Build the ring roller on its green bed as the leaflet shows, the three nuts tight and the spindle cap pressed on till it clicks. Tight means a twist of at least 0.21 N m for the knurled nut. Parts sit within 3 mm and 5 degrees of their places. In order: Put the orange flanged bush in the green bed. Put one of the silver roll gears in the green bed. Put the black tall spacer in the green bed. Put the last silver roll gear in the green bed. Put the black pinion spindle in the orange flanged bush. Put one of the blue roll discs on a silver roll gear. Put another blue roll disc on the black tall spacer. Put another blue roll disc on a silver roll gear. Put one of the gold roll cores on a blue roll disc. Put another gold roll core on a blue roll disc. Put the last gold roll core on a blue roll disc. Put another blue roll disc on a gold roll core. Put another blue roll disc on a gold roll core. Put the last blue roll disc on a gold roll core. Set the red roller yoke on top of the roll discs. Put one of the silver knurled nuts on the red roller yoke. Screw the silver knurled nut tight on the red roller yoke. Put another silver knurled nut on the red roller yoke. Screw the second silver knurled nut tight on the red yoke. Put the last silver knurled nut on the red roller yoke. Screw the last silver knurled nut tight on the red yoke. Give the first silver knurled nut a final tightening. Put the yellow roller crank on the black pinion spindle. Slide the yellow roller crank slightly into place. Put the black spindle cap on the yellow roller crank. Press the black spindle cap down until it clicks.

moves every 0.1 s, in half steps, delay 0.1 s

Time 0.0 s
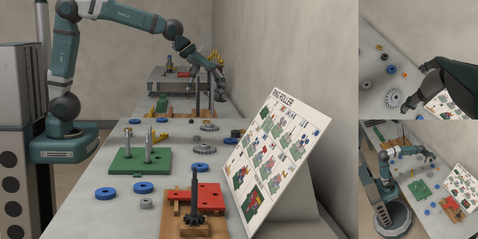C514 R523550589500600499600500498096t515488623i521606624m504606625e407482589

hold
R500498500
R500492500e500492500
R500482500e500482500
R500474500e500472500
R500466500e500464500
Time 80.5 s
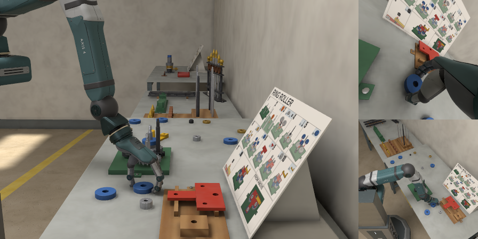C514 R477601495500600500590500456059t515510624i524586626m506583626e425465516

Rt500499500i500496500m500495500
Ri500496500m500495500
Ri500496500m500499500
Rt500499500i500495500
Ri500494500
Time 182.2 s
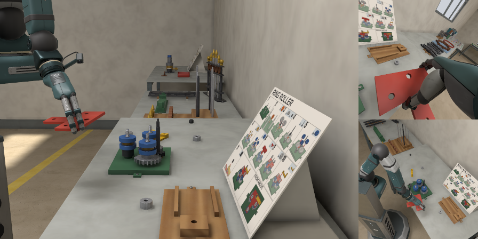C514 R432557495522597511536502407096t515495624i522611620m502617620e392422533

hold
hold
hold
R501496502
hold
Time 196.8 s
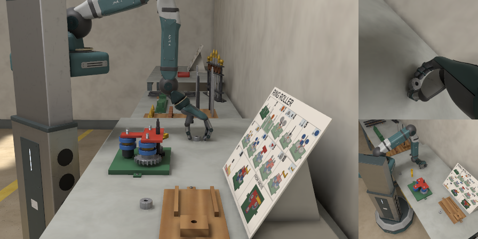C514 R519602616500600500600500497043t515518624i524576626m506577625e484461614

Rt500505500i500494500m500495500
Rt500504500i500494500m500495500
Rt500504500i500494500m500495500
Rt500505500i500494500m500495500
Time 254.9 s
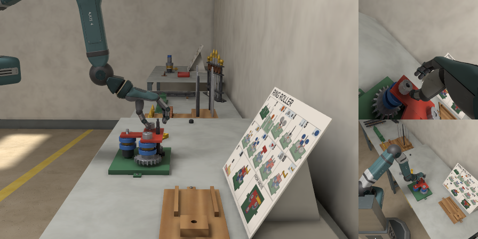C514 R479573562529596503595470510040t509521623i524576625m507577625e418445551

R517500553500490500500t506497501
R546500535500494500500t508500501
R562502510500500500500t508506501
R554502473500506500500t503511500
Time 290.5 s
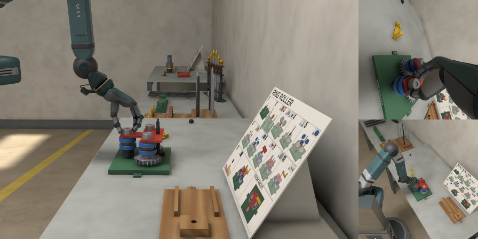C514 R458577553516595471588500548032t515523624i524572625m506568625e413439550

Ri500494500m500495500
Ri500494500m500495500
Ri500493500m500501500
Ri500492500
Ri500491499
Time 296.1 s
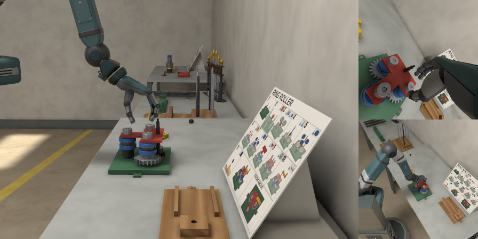C514 R472566543511598481597493523044t515517624i524577625m506577625e408433543

R517512490483482503500
R512514493488486503500
R507510496
R502504499498498501500
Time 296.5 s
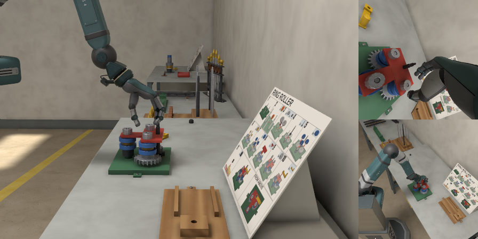C514 R476568540512595471593499537044t515517624i524577625m506577625e411435542

hold
hold
R500520500
R500540500
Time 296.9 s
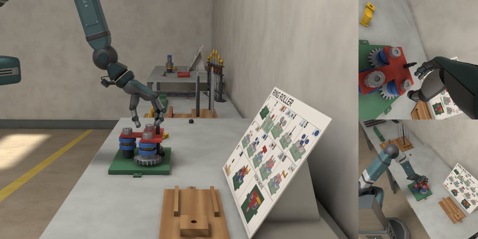C514 R476569540512595470593500537044t515517624i524577625m506577625e411436542

R498546501
R500534500
R498518501
hold
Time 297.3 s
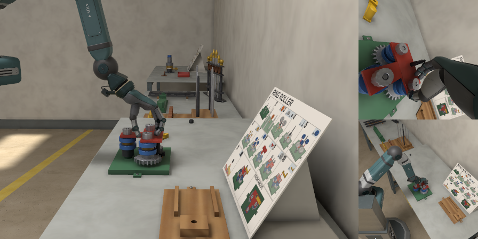C514 R476577540512595470593500537044t515517624i524576625m506577625e416442542

hold
hold
Rt501504500i500495500m500495500
hold
Rt500504500m500495500
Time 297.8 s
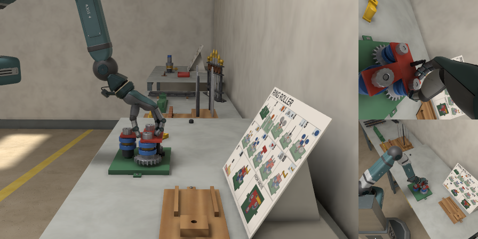C514 R476577540513595470593499537040t515519624i524575625m506574625e416442542

Rt500504500i500495500m500495500
Ri500495500m500495500
Rt500504500m500495500
Rt500499500i500495500m500495500
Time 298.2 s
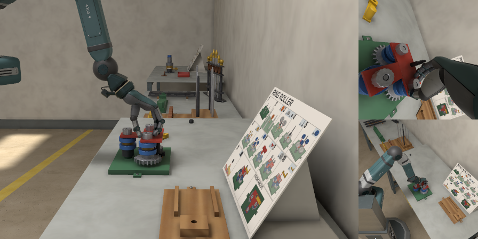C514 R476577540513595470593499537031t515522624i523570625m506568625e416442542

Ri500495500m500495500
Ri500495500m500495500
Ri500495500m500501500
Ri500495500
Ri501494500
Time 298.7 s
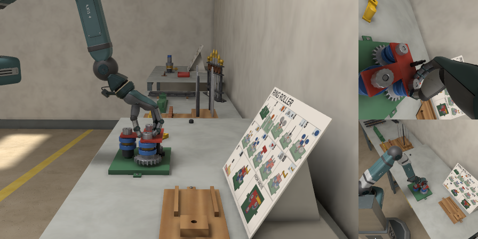C514 R476577540513595470593499537029t515521624i523565626m506564626e416442542

Rt500505499i500497499m500496499
Rt501514497i499493497m500492497
Rt502523495i498490496m500489496
Rt502524494i498488496m499489496
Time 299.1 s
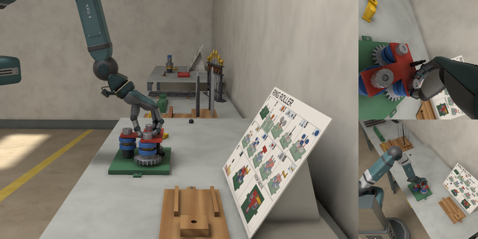C514 R476577540513595470593499537025t515523624i524563625m506564625e416442542

R499504498503504501500i498488496m499489496
R501504497508510502500i498487496m499488496
R501504495513518502500
R500504493517524502500
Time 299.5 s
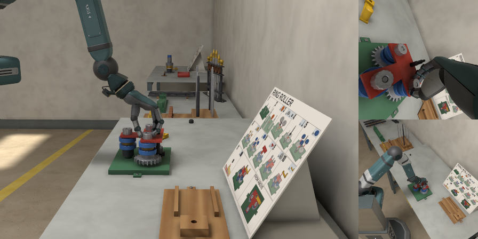C514 R476577540511596473594499533024t515524624i523563625m506564625e416442542

R500504493522528501500
R500504493522528501500
R499504491522530501500
R499504491523530500500
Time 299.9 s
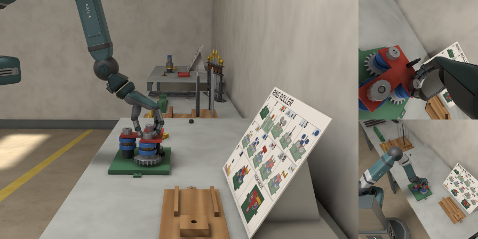C514 R476577540507599485599496515023t511524624i524562625m506564625e416442541

R499504491523530500500t508522494i498490497m500487495
R499502491523530500500
R499502491522530501500
R499504491523530500500
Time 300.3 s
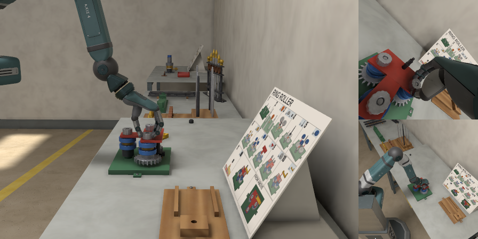C514 R476577539505600499600495494022t510525624i524562625m507564625e416442539

R499504491523530500500t511522494i498489496m499487494
R498504492523530500500
R498504492521528500500t513522494i498490496
R498504492518524499500
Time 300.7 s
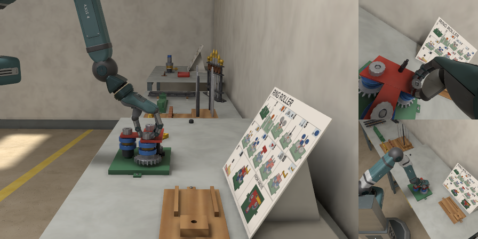C514 R476577539506599513597498474022t509525623i524561625m507564625e416442538

R498504492512518500500t515522494
R498502492507510500500
hold
Rt516523493
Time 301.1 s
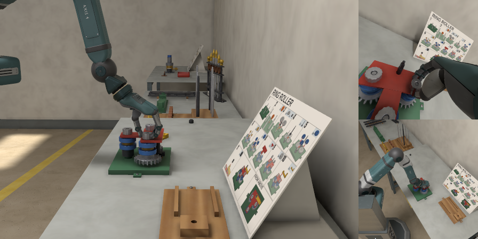C514 R476577539508598519594499465022t509525624i525561625m507564625e416443538

hold
Rt509512498i498495499m499493498
Rt499500500i500499500m500499500
Rt499498500i500502500m500502500
Rt500496500i500504500m500504500
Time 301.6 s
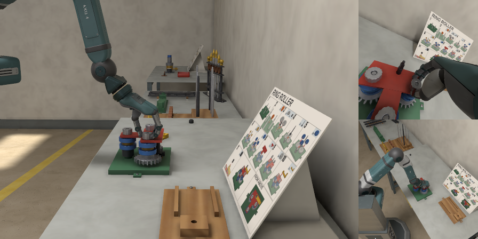C514 R476577539508598519594499465025t509524624i525562626m507565625e416443538

Rt502490500i500513500m500511500
Rt504490500i499515499m500513500
Rt504496500i499511499m500513500
Rt504501500i499504499m499509500
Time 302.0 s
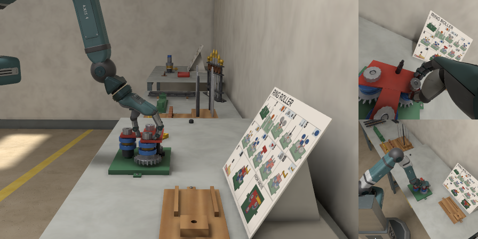C514 R476577538508598520593500464045t512515624i525575625m507575625e416443537

Ri500500501
Ri500499501m499502501
R499488503m500500501
R498466504m500499501
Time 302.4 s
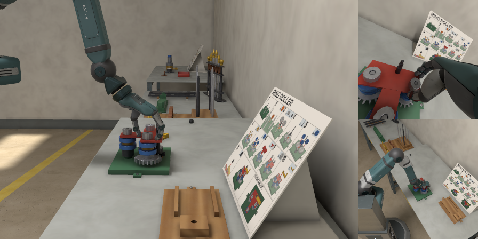C514 R476577538508598520593500464047t515517624i524577626m506581625e416443537

R488448514500498500500m500496501
R473442532500492500500m500496500
R455456554498486501500m501496500
R439482570498482501500
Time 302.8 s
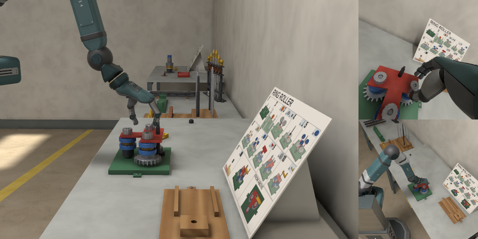C514 R472567543508598520595499468045t515517624i524576626m506578626e410435539

R431502580498480501500
R430514583499478503500
R433522583498478501500
R434534581498476501500
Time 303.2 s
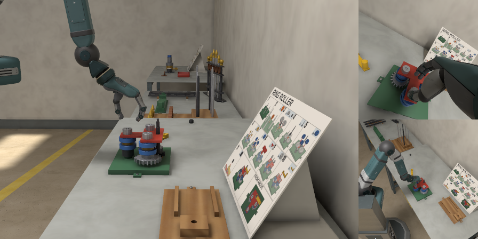C514 R458567558504598519598500482044t515517624i524576626m507576626e406431547

R438546576500476500500
R440556575500476500500
R444558570500478500500
R449552563500480500500
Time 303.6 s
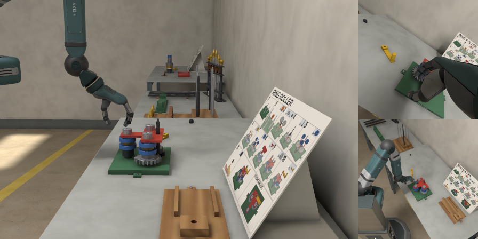C514 R446577573501598519600499499044t515517624i524576626m507576626e411437557

R458542550500482500500
R466534541498486501500
R478522529501490502500
R489510516
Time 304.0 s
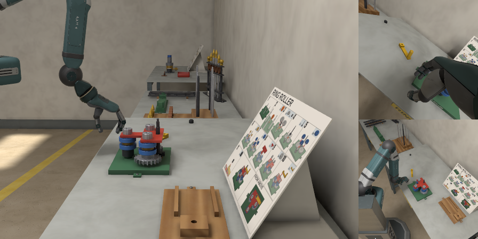C514 R437586582498598518599500511044t515517624i524576626m507576626e415446567

hold
R500500500500500500500
R500500500
B503500503
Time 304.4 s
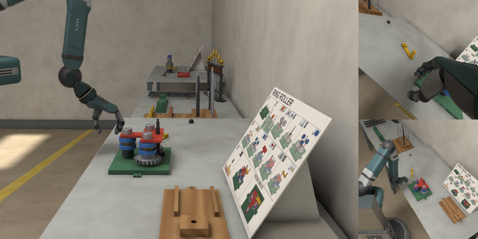C514 R437586583498598518599500512044t515517624i524576626m507576626e415447569

B511500512
B524501526
B537501541
R501502506 B548502552
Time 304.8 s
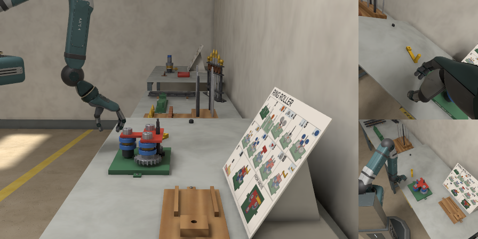C514 R437586593497598518599500516044t515517624i524576626m507576626e416447575

B557503561
B564504569
B567504571
B568505573
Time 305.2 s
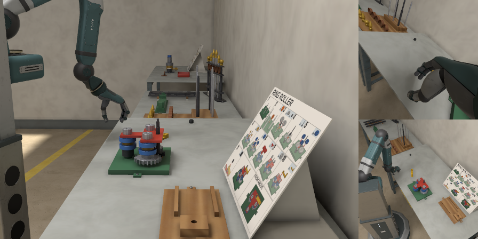C514 R434586631494598518594500534044t515517624i524576626m507576626e417447607

B567505572
B562504566
B555503557
B546502548
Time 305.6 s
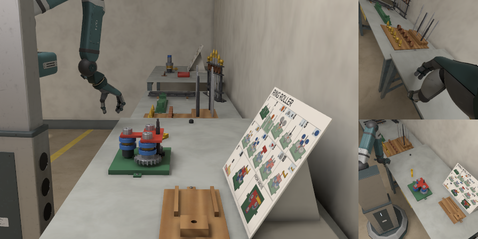C514 R423586673490598516586500552044t515517624i524576626m507576626e411447646

B535502537
B523501524
B510501510
R501498495 B503501497
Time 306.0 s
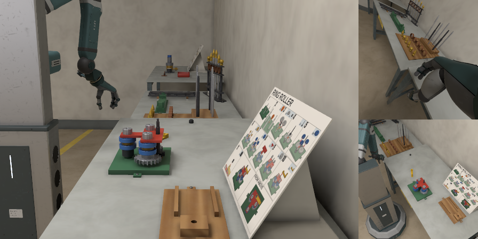C514 R415586692489598515580500560044t515517624i524576626m507576626e404447667

B502501487
R500500500 B505500477
B508500466
R501500502 B511500457
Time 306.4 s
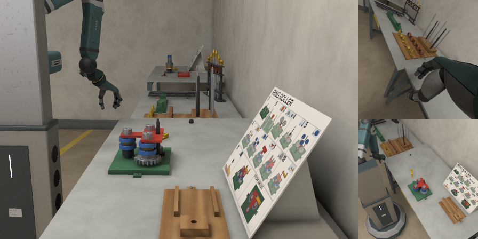C514 R419586690490598515583500556044t515517624i524576626m507576626e406447667

B513500448
B514500440
B516500432
R502500499 B517499426
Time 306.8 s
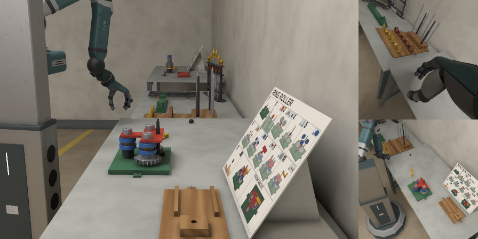C514 R435586684493598517591500541044t515517624i524576626m507576626e419447664

B519499420
B520499416
B521499413
B521499411
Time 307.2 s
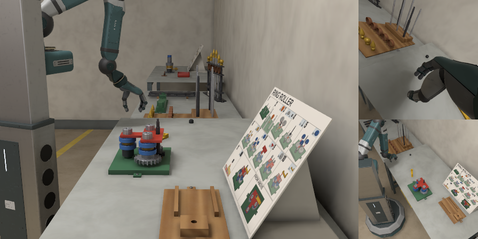C514 R451586674496598518597500522044t515517624i524576626m507576626e430447658

B521498409
B521498410
B521498412
B520498417
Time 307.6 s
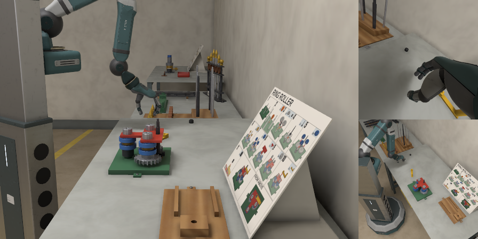C514 R468586657500598518600500498044t515517624i524576626m507576626e443447647

B519499420
B517499427
B516499433
B514499440
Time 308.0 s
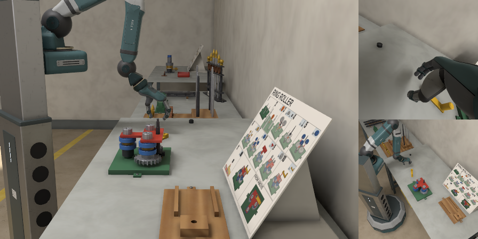C514 R480586638505598518597500474044t515517624i524576626m507576626e455447632

B513499449
B510499459
R498500501 B508499468
B505500478
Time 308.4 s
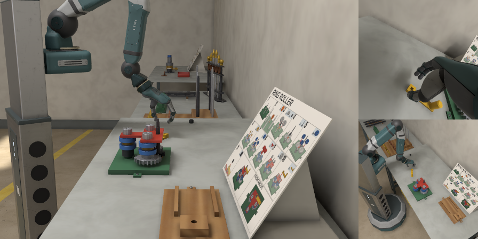C514 R484586627507598517593500463044t515517624i524576626m507576626e458447625

B503500489
R501500502
hold
R500500500
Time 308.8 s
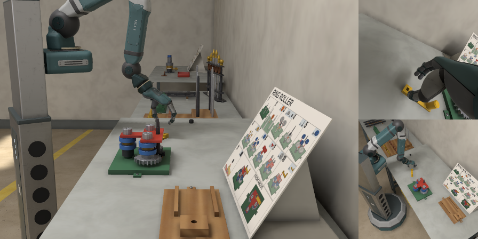C514 R485586624507598517592500460044t515517624i524576626m507576626e459447623

hold
hold
R503514498502502499500t501502500i500498499m500498499
R509530495502504499500t501508499i499495499m499495498
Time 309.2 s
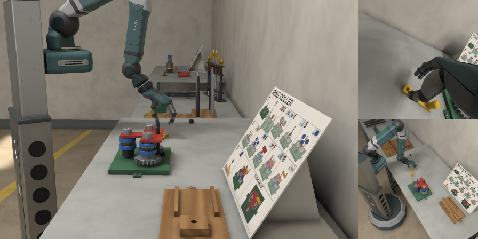C514 R485586625507598517592500460044t515517624i524576626m507576626e459447623

R511544491502506499500t501503500i500498499m499498499
R509550492502504499500t501508499i500495499m500496499
R504546495t500498501i500501501m500502501
R501540497
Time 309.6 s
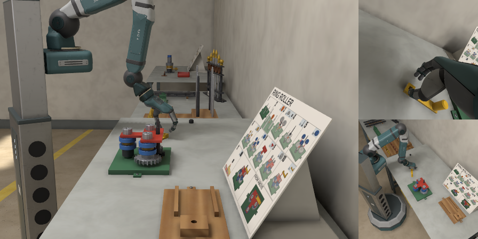C514 R487595623509598518590500457033t516523623i524572624m506572624e464456621

R499530498500502500500m500502501
R499522498i500501500
hold
R500504500
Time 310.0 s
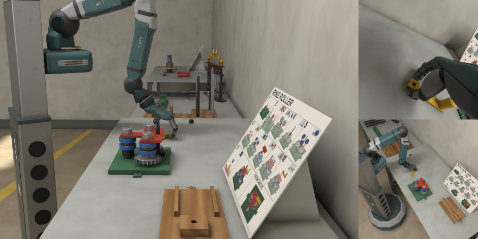C514 R487601623509598518590500457039t515520624i524574625m506574625e467463620

R500500500
hold
Rt500505500i500495500m500495500
hold
Rt500505500i500495500m500495500
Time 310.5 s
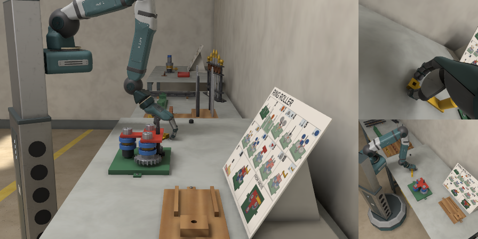C514 R487601623509598518590500457035t516522624i524572625m506572625e467463620

Rt500504500i500495500m500495500
Rt500504500i500495500m500495500
Rt499504500i500495500m500495500
Rt499502500i500495500m500495500
